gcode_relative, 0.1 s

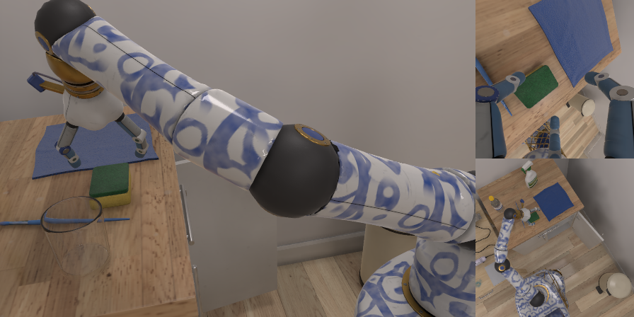R 581 -268 981, 1 -50 -87, -85 -46 25, 105, tips 0 -60 147, 52 30 146, -52 30 147. Camera 476 438 1326, -14 -85 -50, -98 20 -5

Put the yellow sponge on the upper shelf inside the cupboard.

G91 G1 X1.6 Y2.0 Z0.4 A-0.5 B0.0 C-0.1 S104.9
